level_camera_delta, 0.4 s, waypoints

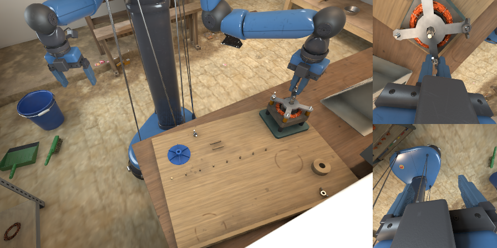R -415 479 586, 0 100 0, -100 0 -3, 94. L 341 511 535, 0 100 0, -71 -1 71, 14. Base. Camera 635, -5 79 62, 100 6 0

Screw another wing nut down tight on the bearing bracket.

R500500500 L501500499499501500512 B500500500
